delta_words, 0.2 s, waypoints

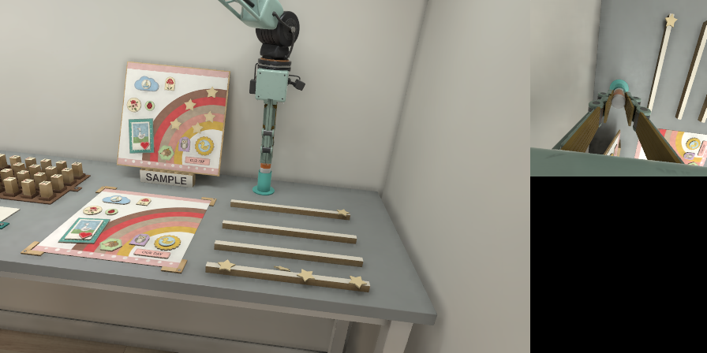R 33 343 986, 0 100 0, -8 0 -100, 29. Camera 464, 3 39 92, 100 -8 0

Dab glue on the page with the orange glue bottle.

R up 28 close 4
